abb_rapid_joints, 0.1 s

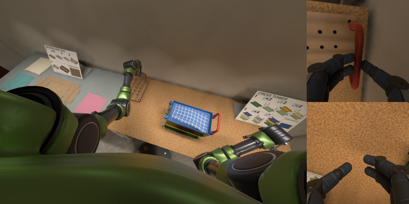R joints 53 2 116 -10 -79 -166, 332 -583 212, 0 0 -100, -37 93 0, 20, tips 0 -19 145, 12 18 147, -12 18 147. L joints 10 29 67 21 -43 154, 766 302 178, 29 -3 -96, 95 -12 29, 8, tips 0 12 145, 12 -13 146, -12 -13 147. Torso joints 789. Base. Camera 96 14 925, 45 10 -89, 22 -97 0
T_ROB_R: MoveAbsJ [53.1,2.0,116.3,-9.6,-79.1,-166.5], vmax, fine, tool0;
T_ROB_R: g_MoveTo 20.1;
T_ROB_R: Set_thumb [0.0,-19.0,145.0];
T_ROB_R: Set_index [11.5,18.0,146.8];
T_ROB_R: Set_middle [-11.5,18.5,146.9];
T_ROB_L: MoveAbsJ [10.0,29.1,67.3,21.5,-42.6,154.0], vmax, fine, tool0;
T_ROB_L: g_MoveTo 7.8;
T_ROB_L: Set_thumb [0.0,12.2,145.2];
T_ROB_L: Set_index [11.5,-12.8,146.4];
T_ROB_L: Set_middle [-11.5,-12.6,146.8];
Set_torso [788.9];
Set_base [0.0,0.0,0.0];

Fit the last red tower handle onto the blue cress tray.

T_ROB_R: g_MoveTo 20.7;
T_ROB_R: Set_thumb [0.0,-19.0,144.9];
T_ROB_R: Set_index [11.5,18.3,146.9];
T_ROB_R: Set_middle [-11.5,18.4,147.0];
T_ROB_L: MoveAbsJ [10.3,27.0,75.9,25.4,-51.1,149.7], vmax, fine, tool0;
T_ROB_L: g_MoveTo 0.0;
T_ROB_L: Set_thumb [0.0,-0.2,139.9];
T_ROB_L: Set_index [11.5,-3.4,142.9];
T_ROB_L: Set_middle [-11.5,-2.1,143.1];
